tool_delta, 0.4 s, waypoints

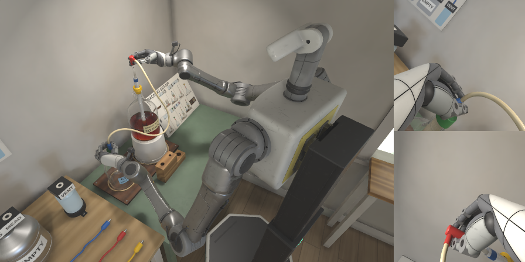R -284 492 982, -78 -1 -63, -63 2 78, 16, tips 16 34 134, 25 65 136, 7 66 135, -11 77 132. L -413 802 762, -26 17 95, 97 8 25, 8, tips 16 -39 136, 23 -62 131, 4 -65 130, -12 -97 131. Base. Camera 1107, 0 69 73, 100 0 0

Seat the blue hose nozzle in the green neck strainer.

R499502501500500500485t504522493i498487496m499493497 L492499503500498500492t508459481i499519491m502517491r500500500 B500500500
